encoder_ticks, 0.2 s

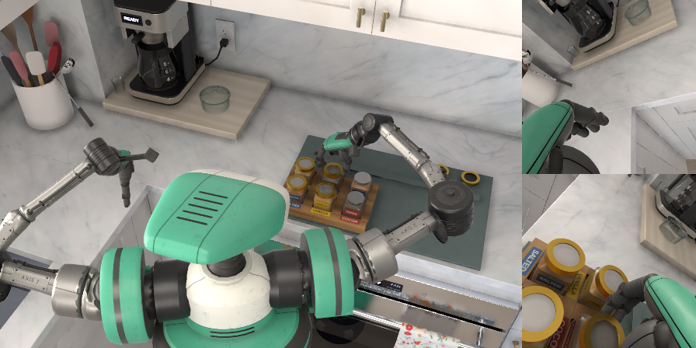R joints -45 108 50 94 125 -58 -43, 511 -323 96, -2 0 -100, 60 80 -1, 48, tips 14 15 124, 23 77 126, 6 78 125, -10 42 56, -21 42 51. L joints 112 78 -71 135 85 -92 57, 391 227 222, 0 0 -100, -100 0 0, 96, tips 15 12 123, 21 -106 124, 4 -106 125, -13 -107 122, -28 -104 102. Torso joints 251. Base. Camera -659 -8 1258, 71 -7 -70, -11 -99 -2
1531,3279,2620,3123,3475,1394,1561,48,14,15,124,23,77,126,6,78,125,-10,42,56,-21,42,51,3319,2931,1243,3584,3018,1005,2692,96,15,12,123,21,-106,124,4,-106,125,-13,-107,122,-28,-104,102,251,0,0,2048

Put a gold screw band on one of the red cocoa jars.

1629,3230,2543,3253,3234,1482,1974,33,16,24,123,23,74,125,6,75,124,-10,43,56,-21,42,51,3319,2932,1243,3584,3017,1005,2691,96,15,12,123,21,-106,124,4,-106,125,-13,-107,122,-28,-104,102,251,0,0,2048
